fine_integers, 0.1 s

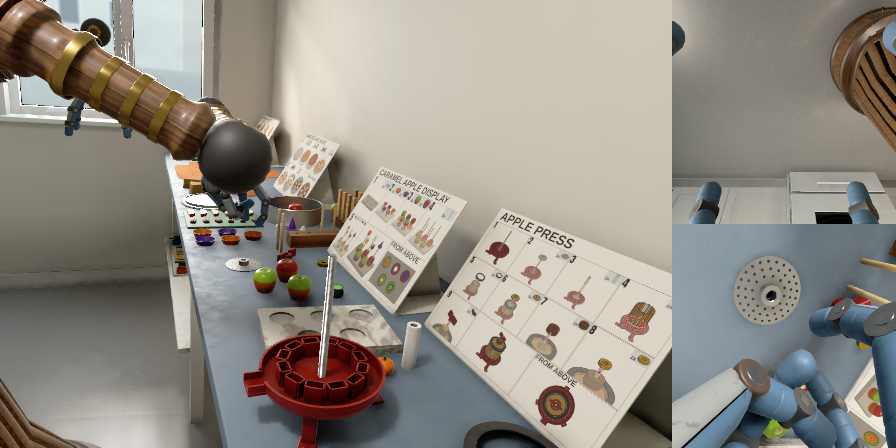R 568 87 127, 32 12 -94, 89 -39 25, 0, tips 0 34 120, 42 0 179, 0 42 179, 18 0 148. L 216 601 286, 0 0 -100, 71 -71 0, 195, tips 0 110 179, 110 0 179, 0 -110 179, -110 0 179. Base. Camera 341 -1059 479, 38 88 -28, 93 -36 9
56765,8661,12701,25067,16832,5118,0,0,3442,11988,4204,14,17900,-14,4203,17899,1781,7,14783,21649,60149,28619,29008,11994,49,19540,0,10975,17883,10984,0,17878,-1,-10982,17880,-10981,0,17880,0,0,0

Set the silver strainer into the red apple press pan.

56242,9721,11134,26026,14772,5370,49,0,3427,12015,4211,14,17894,-14,4210,17894,1873,0,14655,21651,60146,28638,29006,11993,54,19540,0,10975,17883,10984,0,17878,-2,-10982,17879,-10981,0,17880,-7,-3,1
